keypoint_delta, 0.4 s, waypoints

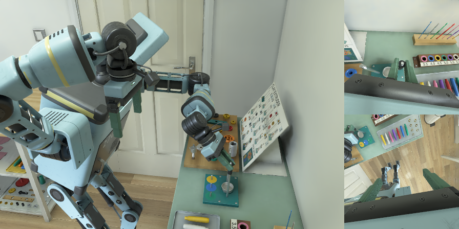R -122 395 630, 0 100 0, -30 0 -95, 110. L 200 723 820, 64 71 -29, -42 0 -91, 17. Base. Camera 904, -1 52 86, 100 2 0

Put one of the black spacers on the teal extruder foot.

R500500500 L500582500507500516493500485 B500500500
